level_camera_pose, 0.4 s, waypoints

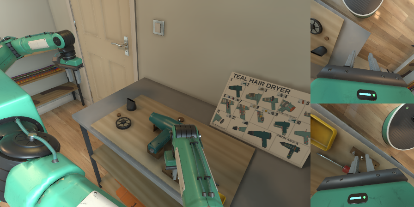R 98 605 381, 0 100 -2, -100 0 -10, 21. L -412 442 818, 0 100 -1, -94 0 33, 40. Base. Camera 651, 1 58 81, 100 -2 0
R524651345500600498400500490021 L397611455500600499406500533040 B500500500

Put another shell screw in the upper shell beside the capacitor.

R524651345500600498400500490007 L397610455500600499406500533040
